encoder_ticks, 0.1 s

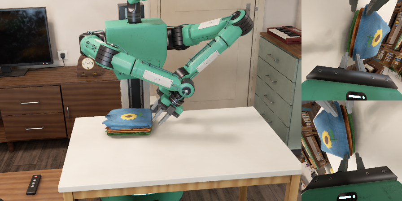R joints 97 -9 -116 71 105 -107 -96, 540 34 851, -14 -62 -77, 11 77 -63, 24. L joints 115 35 -138 129 107 -13 61, 415 50 851, -4 -63 -77, -9 -77 64, 23. Torso joints 554. Base. Camera 2010 -203 1586, -91 13 -39, 15 99 -3
3149,1941,733,2851,3242,835,960,24,3360,2445,473,3513,3266,1897,2747,23,554,0,0,2048

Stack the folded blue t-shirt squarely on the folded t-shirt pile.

3153,1933,741,2842,3245,836,959,26,3358,2471,491,3517,3256,1860,2749,23,553,0,0,2048
